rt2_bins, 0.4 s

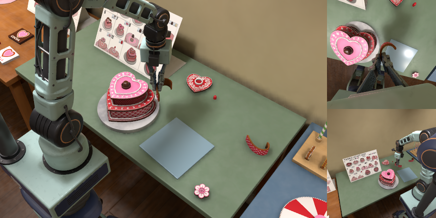R 420 -21 198, 0 -1 -100, 52 -85 1, 7. Base. Camera -253 -627 1074, 51 44 -74, 65 -76 -1

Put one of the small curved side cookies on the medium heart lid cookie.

0 113 202 137 126 128 120 241 128 128 128
